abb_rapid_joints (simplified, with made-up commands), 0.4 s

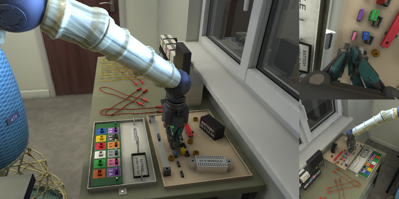R joints 131 -1 34 90 -33 -51 -63, 769 74 44, 0 0 -100, 94 33 0, 8. Torso joints 488. Base. Camera 804 -604 620, -15 84 -51, 98 18 0
MoveAbsJ [130.9,-0.6,34.1,89.9,-32.5,-51.1,-62.9], v10, fine, tool0;
g_MoveTo 7.6;
Set_torso [487.6];
Set_base [0.0,0.0,0.0];

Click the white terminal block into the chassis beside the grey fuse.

MoveAbsJ [130.4,-0.9,33.9,89.9,-32.7,-50.4,-62.8], v20, fine, tool0;
g_MoveTo 0.4;
Set_base [0.1,0.0,0.0];
